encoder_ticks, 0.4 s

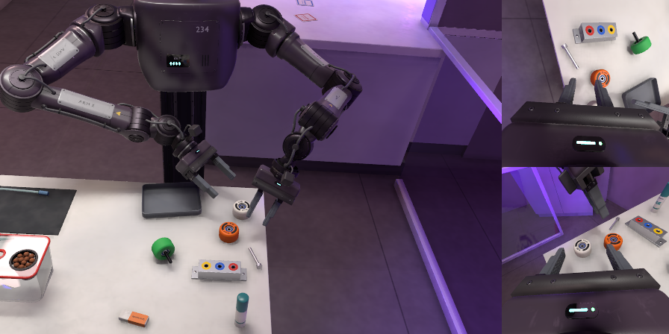R joints 76 44 -113 126 5 -38 -103, 442 56 88, 58 66 -48, 75 -66 0, 80. L joints 60 44 -55 92 -74 -9 -79, 568 127 83, 25 -45 -86, -45 -84 31, 36. Torso joints 674. Camera 1345 -127 901, -75 21 -63, 21 97 9
2917,2547,761,3480,2106,1619,871,80,2726,2551,1424,3093,1208,1942,1153,36,674

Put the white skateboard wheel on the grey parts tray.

2877,2482,748,3425,2180,1607,827,80,2988,2320,1155,2755,1108,1958,1419,36,674
